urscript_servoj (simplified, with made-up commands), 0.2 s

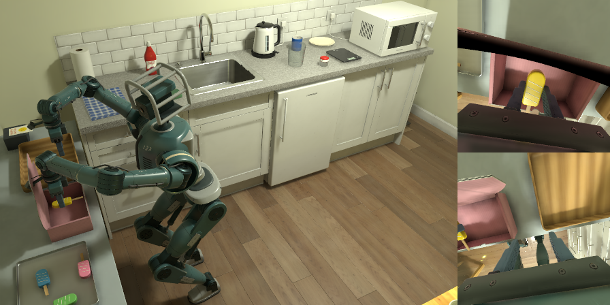R joints 130 34 -106 89 -58 98 -126, 452 -159 1026, 0 0 -100, -2 -100 0, 59. L joints 118 20 -109 81 -62 86 -125, 500 77 934, 0 -1 -100, 0 -100 1, 33. Torso joints 243. Base. Camera 390 1397 2000, -35 -73 -59, -90 44 0
right: servoj([2.2607, 0.5882, -1.8528, 1.5620, -1.0103, 1.7025, -2.1975])
right: rq_move(117)
left: servoj([2.0604, 0.3492, -1.9048, 1.4107, -1.0833, 1.4961, -2.1792])
left: rq_move(178)
set_torso([0.243])
set_base([0.000, 0.000, 0.0000])

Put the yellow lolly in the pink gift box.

right: servoj([2.2595, 0.5891, -1.8532, 1.5638, -1.0108, 1.7004, -2.1970])
left: servoj([2.0300, 0.2097, -1.8829, 1.2843, -1.0732, 1.4980, -2.1582])
left: rq_move(182)
set_torso([0.244])
